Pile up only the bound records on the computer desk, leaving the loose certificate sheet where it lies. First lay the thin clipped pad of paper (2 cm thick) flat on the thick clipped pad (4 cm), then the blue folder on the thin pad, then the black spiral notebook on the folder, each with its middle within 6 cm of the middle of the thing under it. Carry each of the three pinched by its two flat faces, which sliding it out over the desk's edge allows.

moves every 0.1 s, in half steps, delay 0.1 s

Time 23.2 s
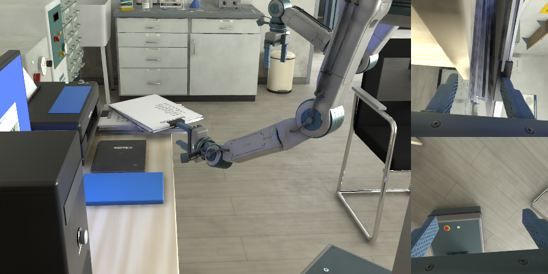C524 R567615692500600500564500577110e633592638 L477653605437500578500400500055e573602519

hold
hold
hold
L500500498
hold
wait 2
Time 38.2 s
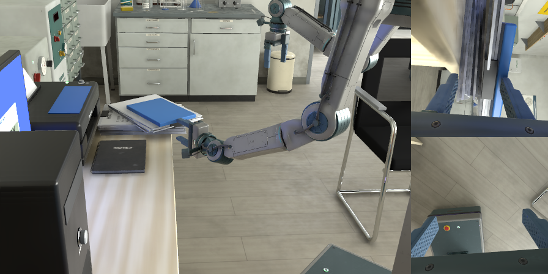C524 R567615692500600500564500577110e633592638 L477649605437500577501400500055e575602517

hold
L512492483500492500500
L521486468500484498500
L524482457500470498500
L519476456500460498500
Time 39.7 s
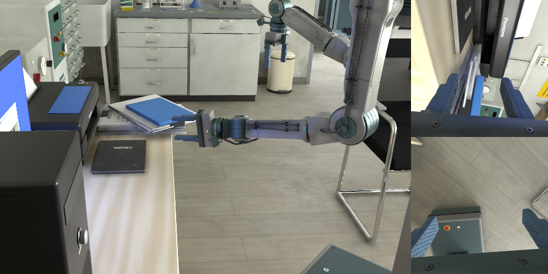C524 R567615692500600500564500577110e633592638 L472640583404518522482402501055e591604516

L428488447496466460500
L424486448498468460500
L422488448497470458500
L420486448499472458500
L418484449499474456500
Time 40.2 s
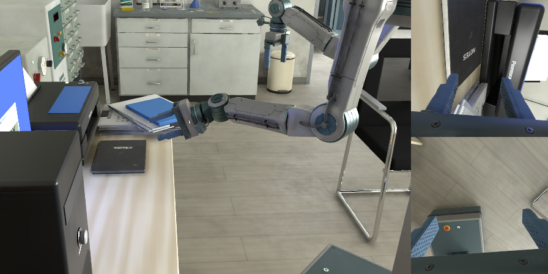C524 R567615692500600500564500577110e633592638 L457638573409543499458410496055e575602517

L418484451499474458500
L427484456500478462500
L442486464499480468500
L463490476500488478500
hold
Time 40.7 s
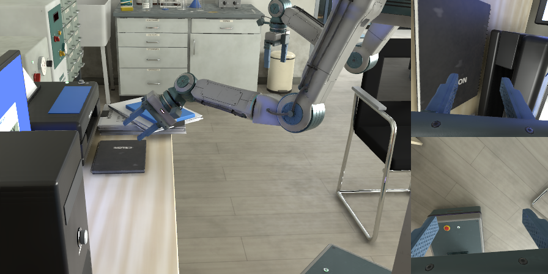C524 R567615692500600500564500577110e633592638 L442636564425564486437423488055e556597518

hold
L500494498
hold
hold
L483516496
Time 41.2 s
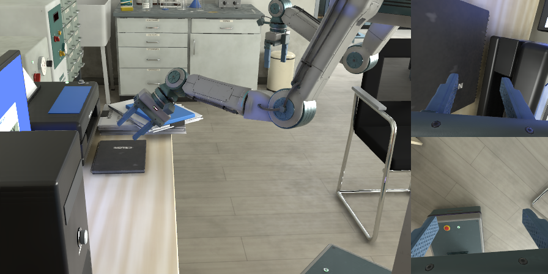C524 R567615692500600500564500577110e633592638 L440635563427567485434426486055e554596518

L467534492
L455548489500498500500
L457554491
L467550494
L487542493
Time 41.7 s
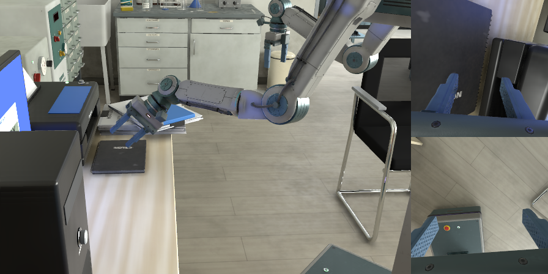C524 R567615692500600500564500577110e633592638 L433643561428567484434426486055e548593521

L519526492
L549512489
L575506484
L587506483500500500500
L592506480
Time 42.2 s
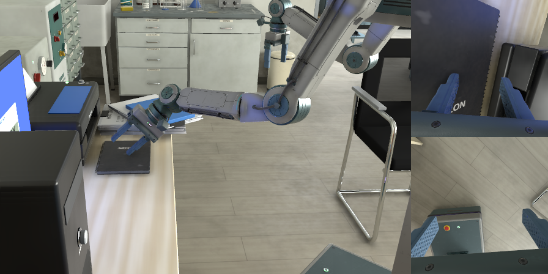C524 R567615692500600500564500577110e633592638 L439647560427567484435425486053e555597517

L595508482
L598508479
L598508479
L594508480
L582508481
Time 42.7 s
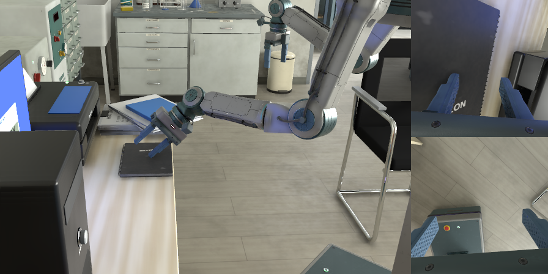C524 R567615692500600500564500577110e633592638 L457647556426566485436425486052e570601510

L559508486
L535508490
hold
hold
hold
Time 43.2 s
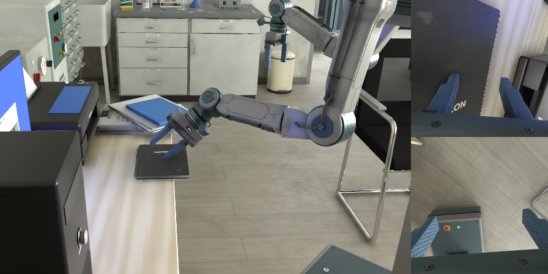C524 R567615692500600500564500577110e633592638 L465647555426566485436425486052e576602507

hold
L516486498498500502500
L528470499499502506500
L549466505496504521500
L570470511495504533500
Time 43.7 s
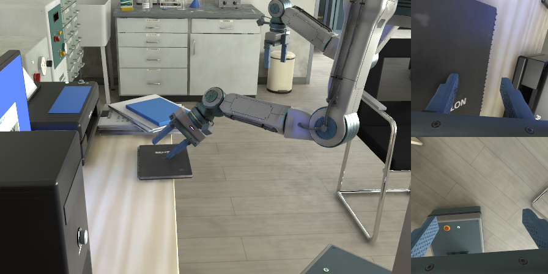C524 R567615692500600500564500577110e633592638 L468644555424563485438422487055e581603506

L588482515493506543500
L596488516493506547500
L594496516491506549500
L586506515491508549500
L568524513491508549500
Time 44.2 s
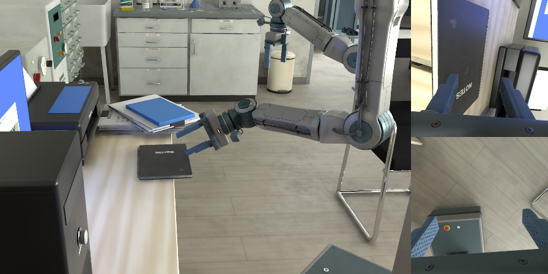C524 R568615692500600500564500577110e633592638 L485642557408536484464407493055e604603510

L551544511493508549500
L535560508493510549500
L517564508493510547500
L482550504496510535500
L448530500496506523500
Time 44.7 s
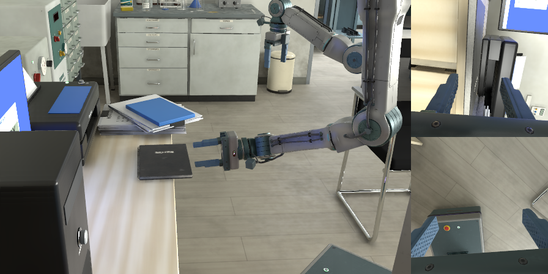C524 R567615692500600500564500577110e632592638 L491653559401505488495400500055e604604514

L427514494499504512500
L425504492
L445500494
hold
L490496497
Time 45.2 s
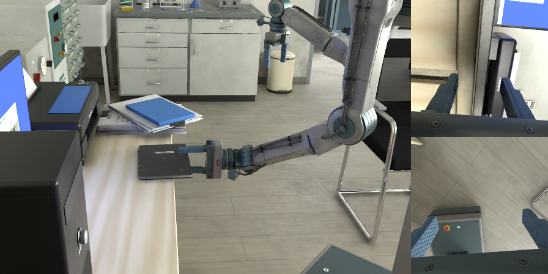C524 R567615692500600500564500577110e633592638 L479655558401499490501400500055e591604516

hold
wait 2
L502498500500500500460
L502498500500500500460
L502498500500500500460
hold
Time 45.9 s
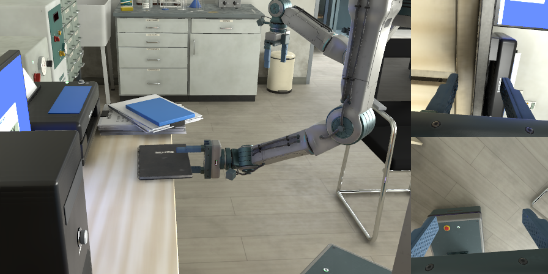C524 R567615692500600500564500577110e633592638 L479655558401500490500400500049e591604516

L502498498500500500462
hold
hold
L500496500
L500492500
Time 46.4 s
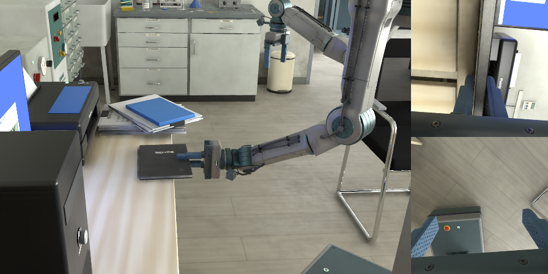C524 R567615692500600500564500577110e633592638 L479655558400500490500400500013e591604516

L502472498
L502446498
L502420498
L502404504500504504500
L502402518500516504500
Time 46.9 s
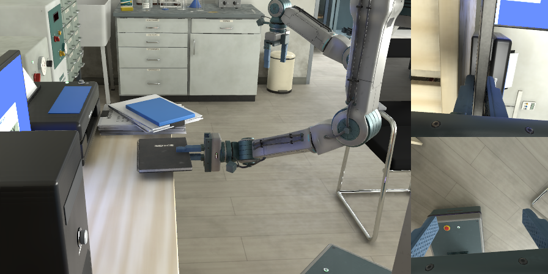C524 R567615692500600500564500577110e633592638 L479646558400501490499400500013e596604512

L500408536500526504500
L498426553500538502500
L497446565498544502500
L496466571498548502500
L498480575500548502500
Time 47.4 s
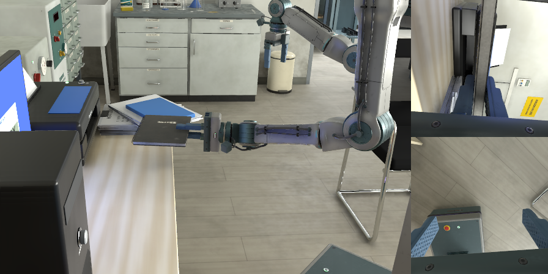C524 R567615692500600500564500577110e633592638 L478633568401500515500400500013e599603506

L500490576500548502500
L500494576500550502500
L500498576500550502500
L502500574500550500500
L502502572500548500500
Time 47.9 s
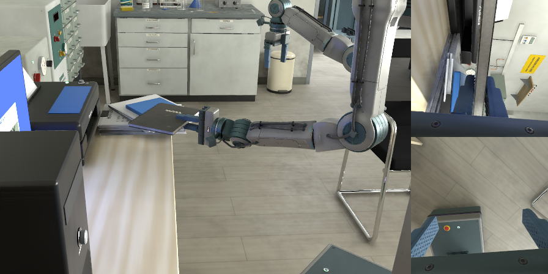C524 R567615692500600500564500577110e633592638 L477631584412499547501400500013e593603504

L503502568500546500500
L503502566500544500500
L503502566500544500500
L503502562500542500500
L504502556500538500500
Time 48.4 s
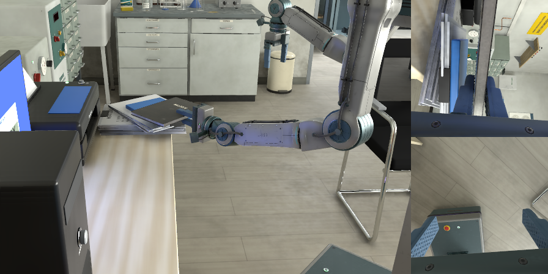C524 R567615692500600500564500577110e633592638 L478632597430499572501400500013e584603505

L505502542500528498500
L505500524500518498500
hold
hold
hold
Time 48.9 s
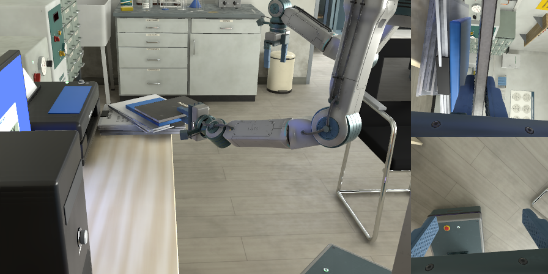C524 R567615692500600500564500577110e633592638 L478633602440501580500400501013e580603507

L502494500502500502500
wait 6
L504494500
hold
hold
hold
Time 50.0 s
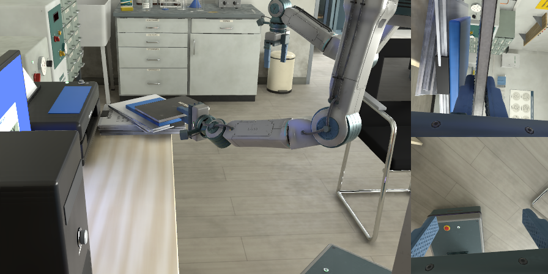C524 R567615692500600500564500577110e633592638 L478633602440500580500400500013e580603507

L504506500
L502516500
L502524500
L502526500
L502518500
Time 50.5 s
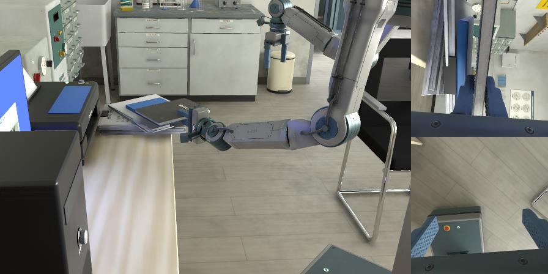C524 R567615692500600500564500577110e633592638 L478637602440500580500400500013e579603508

hold
hold
hold
hold
L502496500500500500540
L502496500500500500540
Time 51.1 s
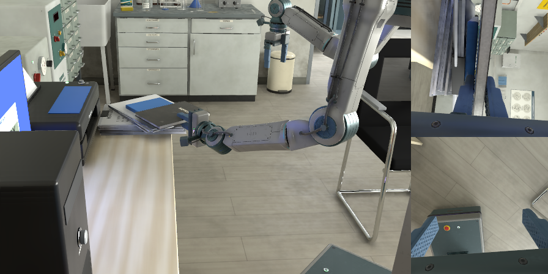C524 R567615692500600500564500577110e633592638 L478638602440500580500400500013e579603509

L502496498500500502540
L504496498500500502534
hold
hold
L509498491
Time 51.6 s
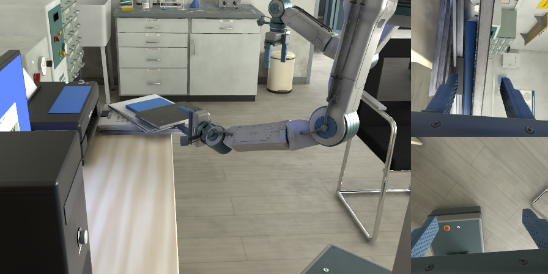C524 R567615692500600500564500577110e633592638 L478638602440500580500400500055e579603509

L519498476
L536500458
L548500442
L544514445
L530538461
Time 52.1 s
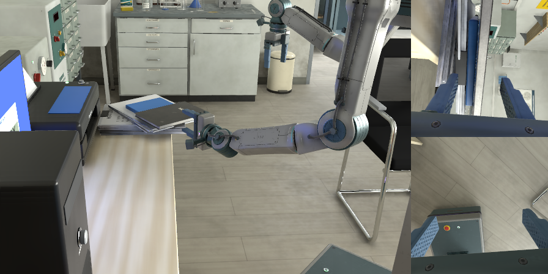C524 R567615692500600500564500577110e633592638 L484639595440500580500400501055e585603501

L507548491
L482538520
L466520542
L457506553
L458500555
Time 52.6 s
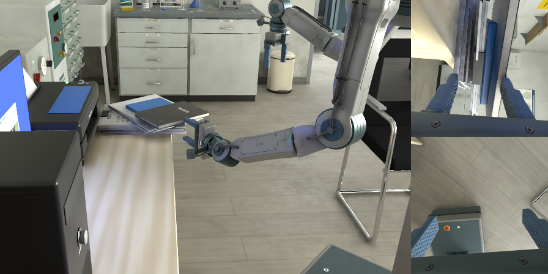C524 R567615692500600500564500577110e632592638 L482646598440500580501400500055e580603508

L459496553
L466496542
L479496526
hold
hold
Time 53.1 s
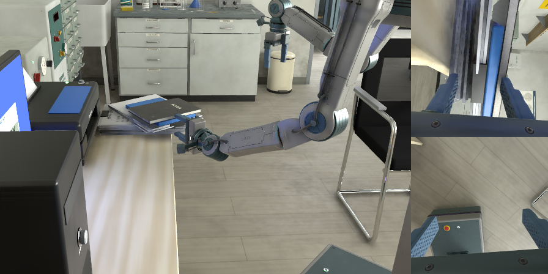C524 R567615692500600500564500577110e633592638 L475645605440500580501400500055e574602515

hold
hold
L502498500
hold
hold
L502500500
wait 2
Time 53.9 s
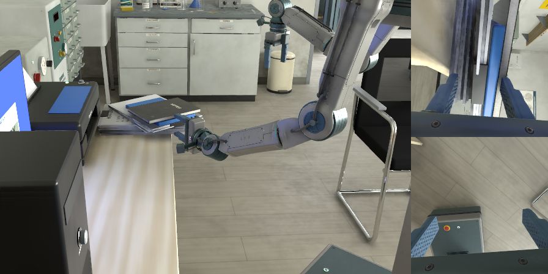C524 R567615692500600500564500577110e633592638 L475646605440500580500400500055e574602516

L500498500
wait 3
L512492485500500500535
L526482465
L544466443
L553448432
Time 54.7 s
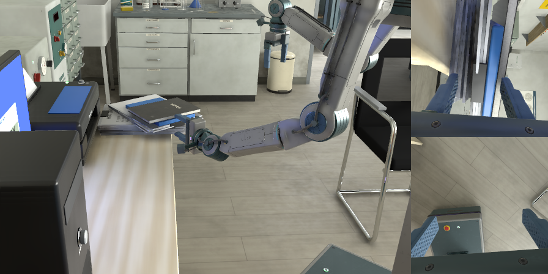C524 R567615692500600500564500577110e633592638 L477645603440500580500400500055e577603510

L558434425
L558430425
L551436434
L541448447
L527464467
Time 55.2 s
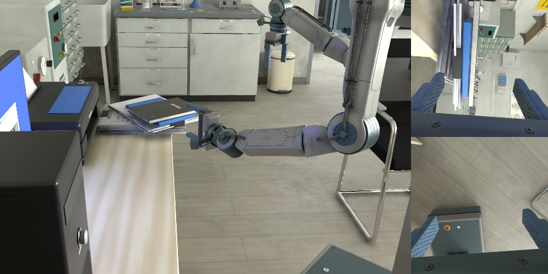C524 R567615692500600500564500577110e633592638 L488633589440501580500400501090e589601492

L514480482502500500500
L507490493
hold
hold
hold
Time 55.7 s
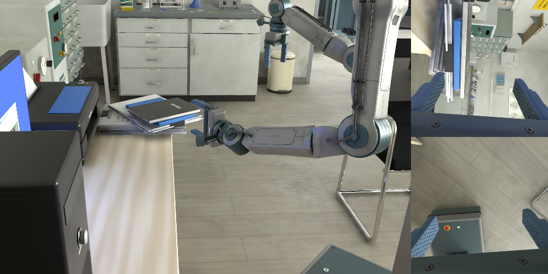C524 R567615692500600500564500577110e632592638 L490630586440500580500400500090e591601489

hold
hold
hold
hold
hold
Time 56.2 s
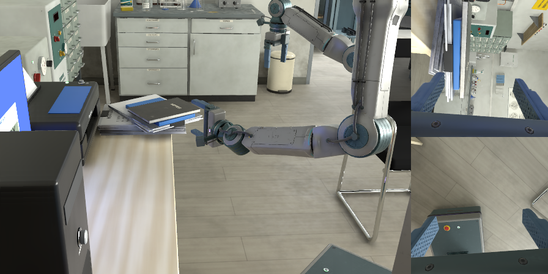C524 R567615692500600500563500577110e632592638 L490630585440500580500400500090e591601489

hold
hold
hold
hold
hold
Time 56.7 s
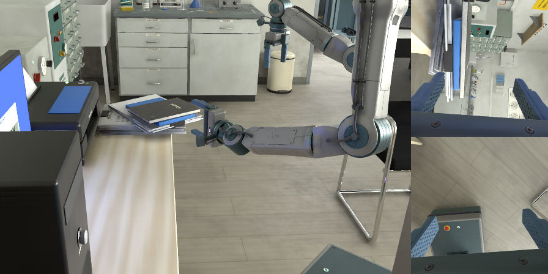C524 R567615692500600500563500577110e632592638 L490630585440500580500400500090e591601489

done
